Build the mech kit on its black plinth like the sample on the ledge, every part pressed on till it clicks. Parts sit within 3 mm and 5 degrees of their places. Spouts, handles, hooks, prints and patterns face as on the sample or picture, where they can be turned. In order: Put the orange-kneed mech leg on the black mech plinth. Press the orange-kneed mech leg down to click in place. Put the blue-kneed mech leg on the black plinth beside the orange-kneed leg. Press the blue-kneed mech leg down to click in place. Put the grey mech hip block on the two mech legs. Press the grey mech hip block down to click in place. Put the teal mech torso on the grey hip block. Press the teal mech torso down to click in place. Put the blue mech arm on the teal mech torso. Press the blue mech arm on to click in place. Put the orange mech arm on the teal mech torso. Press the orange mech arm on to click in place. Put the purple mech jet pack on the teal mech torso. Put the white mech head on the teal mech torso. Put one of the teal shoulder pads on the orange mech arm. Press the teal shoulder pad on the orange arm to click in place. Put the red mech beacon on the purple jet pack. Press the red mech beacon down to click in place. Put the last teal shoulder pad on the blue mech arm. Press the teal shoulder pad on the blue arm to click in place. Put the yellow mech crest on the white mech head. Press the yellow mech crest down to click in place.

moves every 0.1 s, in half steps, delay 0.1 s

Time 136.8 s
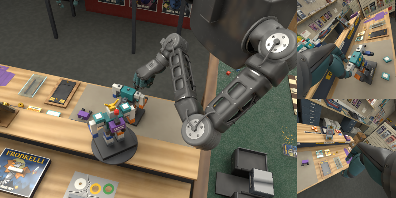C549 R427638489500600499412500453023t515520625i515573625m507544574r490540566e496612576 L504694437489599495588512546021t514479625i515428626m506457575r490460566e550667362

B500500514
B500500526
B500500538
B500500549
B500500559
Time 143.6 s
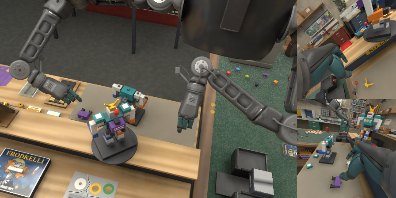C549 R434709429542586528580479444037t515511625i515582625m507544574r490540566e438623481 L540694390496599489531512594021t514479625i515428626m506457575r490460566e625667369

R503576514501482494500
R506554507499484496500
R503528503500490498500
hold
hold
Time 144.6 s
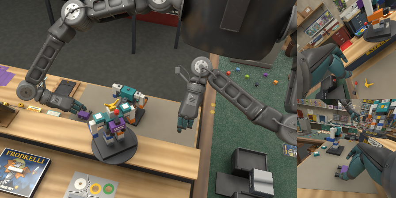C549 R435729432542584534586474456037t515511625i515582625m507544574r490540566e440640470 L540694390496599489531512594021t514479625i515428626m506457575r490460566e625667369

R512542497
R512538497
R508530500
R506520499
R502510500
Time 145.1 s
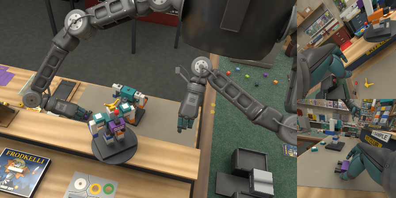C549 R437739432542584534586474456037t515511625i515582625m507544574r490540566e443647466 L540694390496599489531512594021t514479625i515428626m506457575r490460566e625667369

R500504500500498500500
Rt499500500
hold
Rt499506500i500495500
Rt499505500
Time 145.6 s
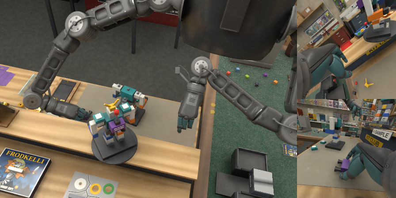C549 R437740432542584534587475457037t516511625i515582625m507544574r490540566e443648465 L540694390496599489531512594021t514479625i515428626m506457575r490460566e625667369

Ri500495500
Rt499504500i500495500
Rt499504500i500495500
Rt499500500i500499500
Rt499506499i500494499m500500499r500500499
Rt500513498i501488498m500500497r500500497
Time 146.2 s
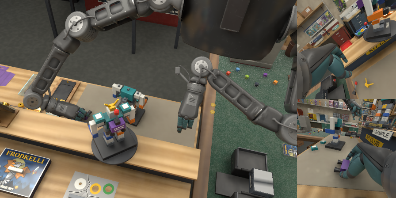C549 R437740432542584534587475457030t516515625i515576626m507544574r490540566e443648465 L540694390496599489531512594021t514479625i515428626m506457575r490460566e625667369

Rt500518497i502483497
Rm500500497r500500497
Rt500519496i502483496m500500497r500500497
Rm500500497
Rm500500497r500500497
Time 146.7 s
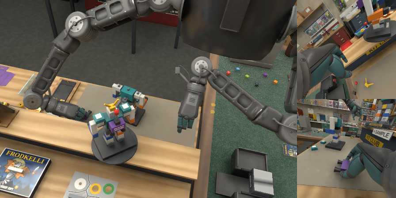C549 R438740432542584534587475457026t516518624i515574625m507544569r490540561e443648465 L540694390496599489531512594021t514479625i515428626m506457575r490460566e625667369

Rt501518497m500500497
Rm500500497r500501497
hold
Rm500500497r500501498
R502496500e502504510
R502486500
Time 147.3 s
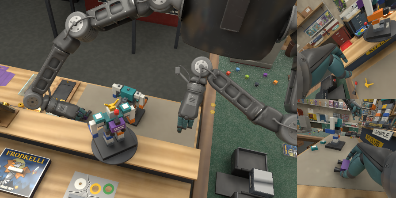C549 R438740432542584534587474457026t516517624i515573625m507544565r490541557e443648465 L540694390496599489531512594021t514479625i516428626m506457575r490460566e625667369

R504470509i502484497m500501499r500501499
R508454529503500503500
R517450558504496509500
R524460591508488519500
R530470610510484526500
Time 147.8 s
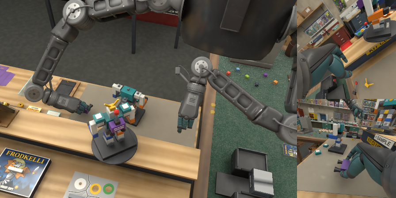C549 R440732438539585536588478458026t516518624i516574625m507545563r490543556e440638476 L540694390496599489531512594021t514479625i515428626m506457575r490460566e625667369

R534476617508484529500
R538476618506482525500
R541478620503480524500
R545478619499480525500e520394535
R548480616493478526500
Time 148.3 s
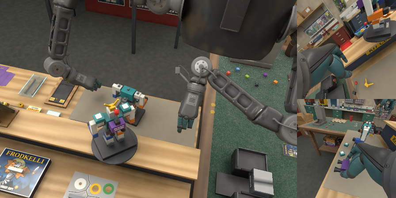C549 R447725468511588545596503471026t516518624i516574625m507545563r490543556e439608490 L540694390496599489531512594021t514479625i515428626m506457575r490460566e625667369

R554480613489476525500
R561484607483474524500
R570488593475472524500
R579494571468470521500
R580498540463472516500
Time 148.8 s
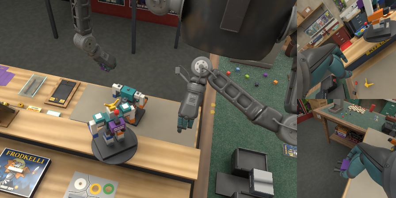C549 R461721497481592533597523491026t516518624i516574625m507545563r490543556e447584495 L540694390496599489531512594021t514479625i515428626m506457575r490460566e625668369

R570504509465478510500
R558506493470484505500e482508465
R554508486472486502500e469524443
R564510474467486501500e469542454
R582512453460486496500e476554483
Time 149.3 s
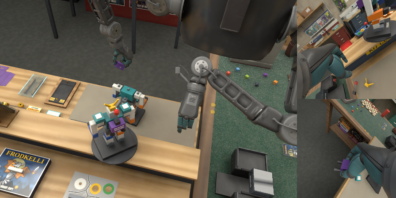C549 R478722499468595501595532501026t516518624i516574625m507545563r490543556e445582488 L540694390496599489531512594021t514479625i515428626m506457575r490460566e625667369

R587514438457486493500
R586516428459488491500
R585518420461490488500
R584518416462492488500
R579516413464492485500
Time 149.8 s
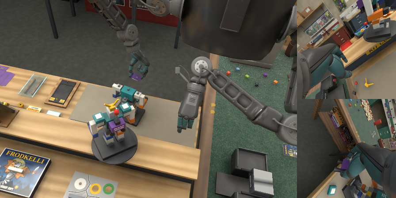C549 R500725482476590464597526501026t516518624i516574625m507545563r490543556e440598489 L540694390496599489531512594021t514479625i515428626m506457575r490460566e625667369

R576516409466492485500
R574516408466494483500
R576516407465496481500t502518496r500501500
R572516408467496479500
R570516407466496477500
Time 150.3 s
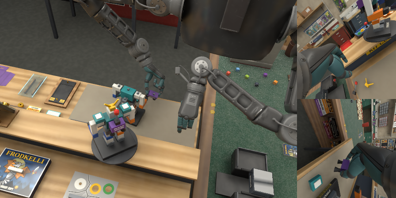C549 R520729457491576436599512500026t516518624i516574625m507545563r490543556e440621492 L540694390496599489531512594021t514479625i515428626m506457575r490460566e625667369

R561516415464498475500
R553516427466498475500
R538512451471498478500
R522508471477498480500
R510504488487500487500
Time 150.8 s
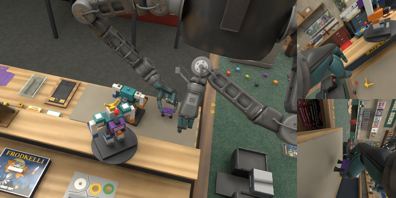C549 R536732436506554416600491502026t517518624i516574625m507545563r490543556e445643491 L540694390496599489531512594021t514479625i515428626m506457575r490460566e625667369

R503502495495500495500
hold
R500500500
hold
R500504502498500502500
R499510504497502505500
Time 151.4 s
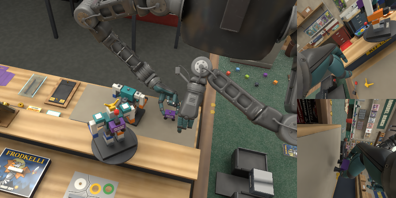C549 R537733434509548413599486503026t517518624i516574625m507545563r490543556e446647490 L540694390496599489531512594021t514479625i515428626m506457575r490460566e625667369

R499514504497502505500
R499518504499502504500
R498516502
R500512500
R500508500
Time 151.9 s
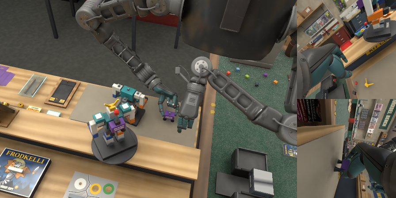C549 R537736435506547412599489502026t517518624i516574625m507545563r490543556e448649490 L540694390496599489531512594021t514479625i515428626m506457575r490460566e625667369

R500506500
R498504500
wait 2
Rt501511498i501488498
Rt500503500i500497500
Rt500498500i500501500
R498502498t500497500i500503500
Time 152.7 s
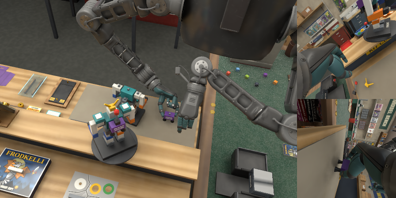C549 R537737435506547412599489502027t516518624i515575625m507545563r490543556e448650490 L540694390496599489531512594021t514479625i515428626m506457575r490460566e625667369

Rt501495500i501505500m500500501r500499501
R498500500498500500500t500496500m500499505r500498505
R500500500i500503500m500499506r500497507
Rm500500506r500498507
Rt499500500m500500506r500499505 L502498500
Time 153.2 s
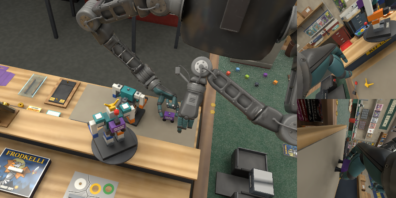C549 R536738435506547412599490502035t516513624i516581626m507544567r490541560e448650490 L540694390496599489531512594021t514479625i515428626m506457575r490460566e625667369

Rm500499505r500500503 L505490493500504500500
L509478484502508500500
Rr500500501 L520460469503510497500
Rm499500501 L529442457503512497500
L537424443504516499500
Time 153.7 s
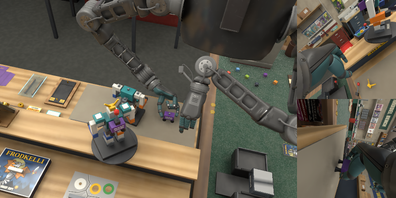C549 R536738435506547412599490502034t515513624i515581625m507543573r490540566e448650490 L542690387496599490535511593021t514479625i515428626m506457575r490460566e629665367

L543412435504518499500e569446462
L545408433503518497500
L544406431503518497500
L545408433503518497500
L547408432504516499500
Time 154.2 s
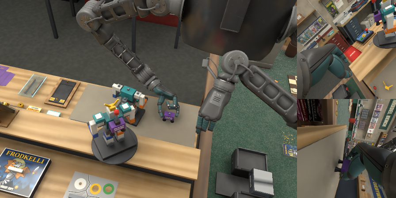C549 R536737435506547412599490502035t515513624i515581625m506543574r490540566e448650490 L553668371497600494550507587021t514479625i515428626m506457575r490460566e645653358

L545408433504516499500
L544406431504516499500
L544408431503514497500e546446494
L547408432503514497500
L545408433504514499500
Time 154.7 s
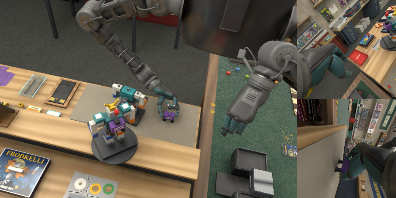C549 R536738435506547412599490502035t515513624i515581625m506543574r490540566e448650490 L565644353498600497562503579021t514479625i515428626m506457575r490460566e661640356

L545408433504514499500
L542416438502514498500
L537426445502512498500
L529442457502510500500
L522458469502506500500
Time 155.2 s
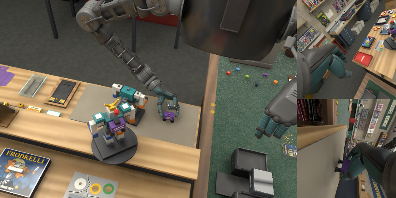C549 R537738435506547412599490502035t515513624i515581625m506543574r490540566e448650490 L576622337500600500571500570021t514479625i515428626m506457575r490460566e666629355

L511478483
hold
hold
hold
L500500500
B500500499
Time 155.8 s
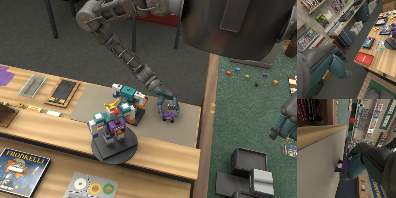C549 R536738435506547412599490502035t515513624i515581625m506543574r490540566e448650490 L578616333500600501573499568021t514479625i515428626m506457575r490460566e666626355

B500500496
B500500493
B500500491
B500500489
B500500487
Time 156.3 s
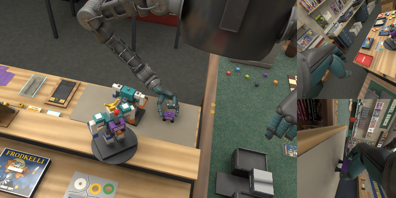C549 R536738436505547412599490500035t515513624i515581625m506543574r490540566e449650492 L576616333500600501575499567021t514479625i515428626m506457575r490460566e664626353

B500500486
B500500485
B500500483
B500500482
B500500482
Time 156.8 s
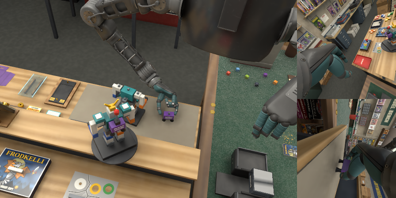C549 R535738438500547412599490494035t515513624i515581625m506543574r490540566e451650499 L569616333500600501578499562021t514479625i515428626m506457575r490460566e659626349

B500500483
B500500483
B500500484
B500500486
B500500488
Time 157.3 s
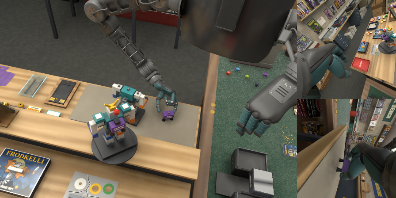C549 R534738441494547412599490488035t515513624i515581625m506543574r490540566e454650507 L561616334500600501582499557021t514479625i515428626m506457575r490460566e652626344

B500500490
B500500492
B500500494
hold
B500500496
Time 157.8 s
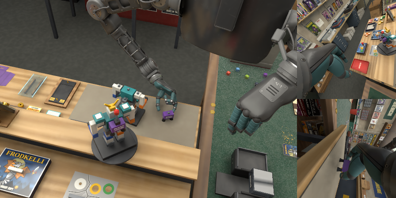C549 R533738443491547412598490485035t515513624i515581625m506543574r490540566e455650511 L558616335500600501584499555021t514479625i515428626m506457575r490460566e648626342

B500500488
B500500474
L500500500500502500500 B500500460
B500500448
B500500439
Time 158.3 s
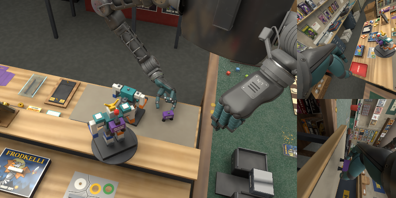C549 R532738447484547413597490477035t515513624i515581625m506543574r490540566e459650520 L547616337500600501588499547021t514479625i515428626m506457575r490460566e640626338

B500500431
B500500425
B500500421
B500500421
B500500423
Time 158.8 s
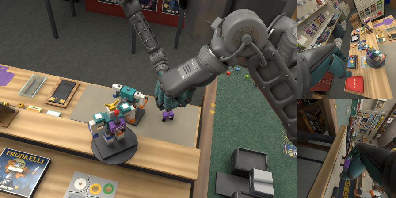C549 R531738459462547420587490452035t515513624i515581625m506543574r490540566e479650548 L517616350501600501598499522021t514479625i515428626m506457575r490460566e608626326

B500500428
B500500435
B500500444
B500500455
B500500468
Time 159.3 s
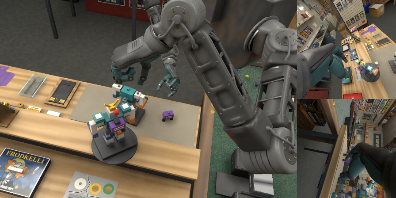C549 R533738471444547431574490433035t515513624i515581625m506543574r490540566e504650570 L493616367501600501600499499021t514479625i515428626m506457575r490460566e574626323

B500500483
L500500500
hold
hold
hold
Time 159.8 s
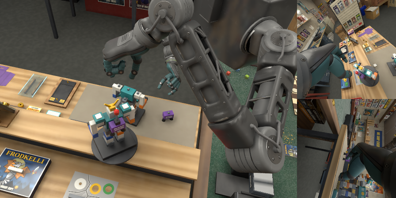C549 R533738473441547434571490430035t515513624i515581625m506543574r490540566e511650574 L489616371501600501600499494021t514479625i515428626m506457575r490460566e566626324

R506498490505492492500t500495500i500505500 L508508498505508508500
R513494475512484481500 L518514497508518517500
R517486457519478474500 L529512495513528525500
R519480443524474468500i500501500 L538500495516534531500
R517472435530472467500 L545490492520538536500
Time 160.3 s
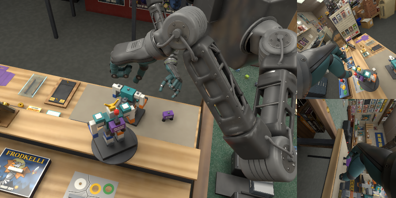C549 R537736466457560433577486438041t515508624i515586625m506543574r490540566e509649574 L493618371488599509597513480021t514479625i516428626m506457575r490460566e575632322

R518468433532470468500 L546488491520540536500
R519466439532470471500 L545508492520538532500
R514466443533472478500 L542530493517536529500e594552519
R506466445534472483500 L538550495515532526500e574578536
R499466445535474486500 L535568496514528523500e546608559
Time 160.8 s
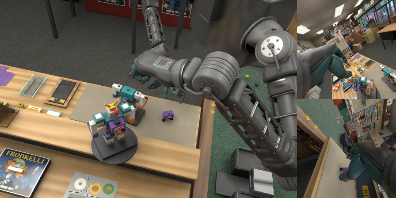C549 R542729451490584447587481454042t515507624i515586625m506543574r490540566e507657568 L504620370467589532577545455021t514479625i516428626m506457575r490460566e601644322

R493462444535476489500 L534584495512526522500e537618577
R490456437539474494500 L532602494512524522500
R485452429543472499500 L533616492512524519500
R479462435545474504500 L530624493510524518500
R477480450542476507500 L528626496510522518500
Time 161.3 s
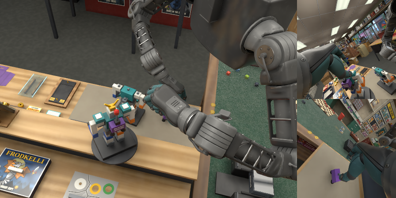C549 R540718436505597478595489470042t515507624i515586625m506543574r490540566e497673541 L513644369460576551555565447021t514479625i516428626m506457575r490460566e614671342

R483506475532480508500 L527618498508520517500
R488522493522486506500 L525606497508518514500
R493522503512494503500 L521582497506516513500
L515558498505514510500
L508530498503508507500
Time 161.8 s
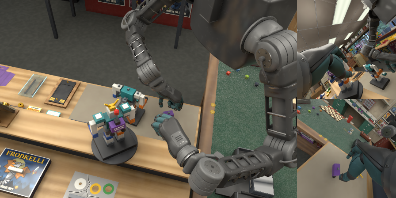C549 R536720432501600501598499481042t515507624i515586625m506543574r490540566e491676519 L519670368458565563536576446021t514479625i516428626m506457575r490460566e620683360

hold
hold
hold
R501494503499488502500
R500488504499474502500
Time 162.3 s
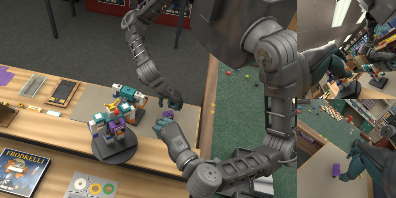C549 R536720432501600500598499482042t515507624i515586625m506543574r490540566e491676519 L519672368459564565533577446021t514479625i516428626m506457575r490460566e620683361

R498480503500462500500 L500500500
R497476505502456501500
R497478508501454503500
R497486508499458502500
R500510504500470500500
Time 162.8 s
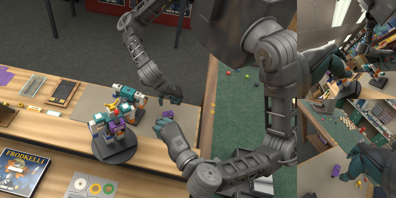C549 R535715434499600500598501518042t515507624i515586625m506543574r490540566e487674511 L519672368459564565533577446021t514479625i515428626m506457575r490460566e620683361

R501530503500484500500
R501526503502494501500
R499510502
R498502499500500500500
hold
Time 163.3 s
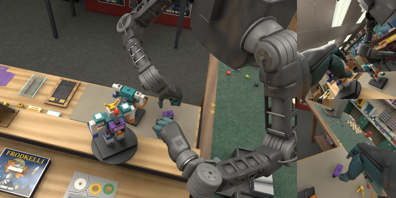C549 R535719434499600500596501528042t515507624i515586625m506543574r490540566e487674508 L519672368459564565533577446021t514479625i516428626m506457575r490460566e620683361

R500502500
R500514500
R501530498
R501542498499500497500
R501546498
R500544500
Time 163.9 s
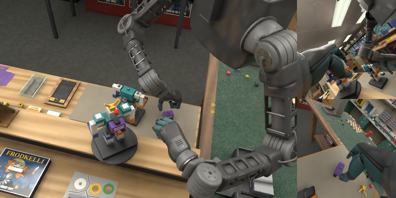C549 R535725434500600500596500528042t515507624i515586625m506543574r490540566e488675508 L519672368459564565533577446021t514479625i516428626m506457575r490460566e620683361

R501540498
R500532500
R500522500
R500510500
hold
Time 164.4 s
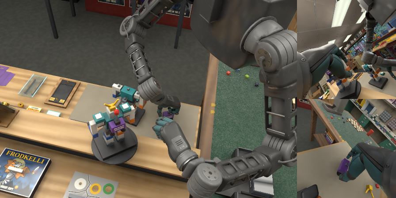C549 R536734434501600500596499528042t515507624i515586625m506543574r490540566e491677508 L519672368459564565533577446021t514479625i516428626m506457575r490460566e620683361

R500500500
hold
Rt500505500i500496500
hold
Rt500505500i500495500
Rt500504500i500495500
Ri500495500
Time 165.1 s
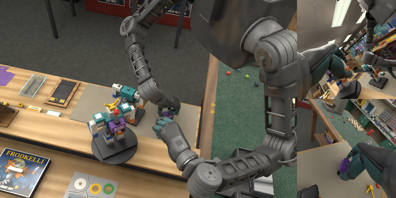C549 R536734434501600500596499528036t515512624i515582626m506543574r490540566e491677508 L519672368459564565533577446021t514479625i516428626m506457575r490460566e620683361

Rt500503500i500495500
Rt500504500i500495500
Rt500504500i500495500
Rt500504500i500495500
hold
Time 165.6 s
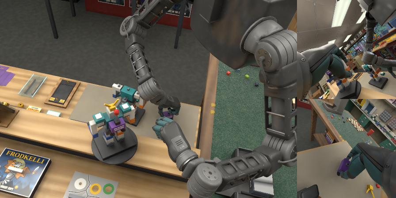C549 R536734434501600500596499528027t515517624i515575626m506543574r490540566e491677508 L519672368459564565533577446021t514479625i516428626m506457575r490460566e620683361

Rt501510499i501490498m501500498r500500498
Rt502516497i502484496m501500497r500500497
Rt502517497i502483496m500500497
Rt501519496i502483496m500500497r500500497
Rm500500497r500500497
Rm500500497
